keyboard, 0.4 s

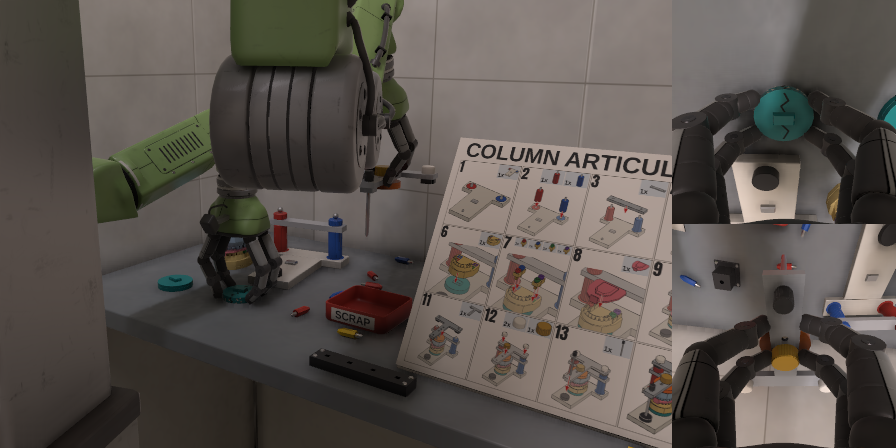R 70 173 976, 10 97 24, -92 0 39, 22, tips 18 -18 146, 18 20 146, -18 19 146, -18 -18 146. L -145 349 930, 0 100 0, -92 0 39, 40, tips 19 28 146, 18 -29 146, -18 -28 146, -18 28 146. Base. Camera 364, 0 25 97, 100 -1 0

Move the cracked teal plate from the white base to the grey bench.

R> x15 L> a1 r12 w1 z6 thumb 0 7 1 index 0 -8 1 middle 0 -8 1 ring 0 8 1
